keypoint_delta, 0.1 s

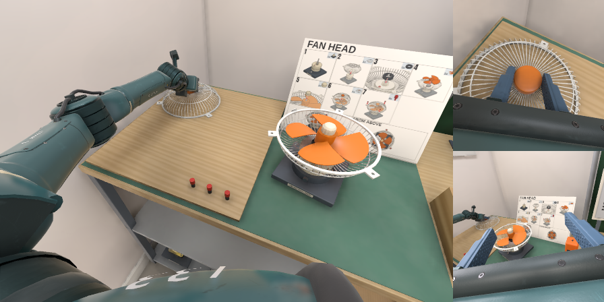R 423 85 73, -12 7 99, 99 -8 13, 110. L -146 404 766, 10 60 79, 99 1 -13, 42. Base. Head 23 45. Camera 1340, 0 70 71, 100 0 0

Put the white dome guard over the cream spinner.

L500495500490500501510500499 B500500500 E500500
